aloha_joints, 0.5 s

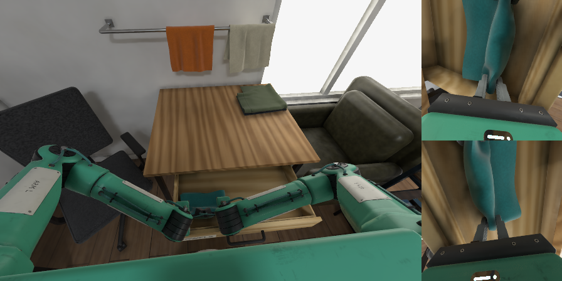R joints 48 31 -104 125 15 -90 13, 360 -76 733, 43 0 -90, 90 0 43, 20. L joints 67 23 -125 124 23 -82 31, 357 73 731, 41 -1 -91, -91 2 -41, 21. Torso joints 654. Base. Head -6 49. Camera 130 -8 1443, 66 -7 -75, -10 -99 0
[1.175, 0.394, -2.181, 2.171, 0.407, -1.432, 0.539, 0.19, 0.833, 0.540, -1.818, 2.174, 0.256, -1.565, 0.220, 0.18, 0.654, 0.000, 0.000, 0.000, -0.101, 0.850]

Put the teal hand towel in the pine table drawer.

[1.158, 0.387, -2.194, 2.191, 0.348, -1.483, 0.576, 0.26, 0.834, 0.531, -1.852, 2.191, 0.200, -1.596, 0.253, 0.26, 0.652, 0.000, 0.000, 0.000, -0.101, 0.850]
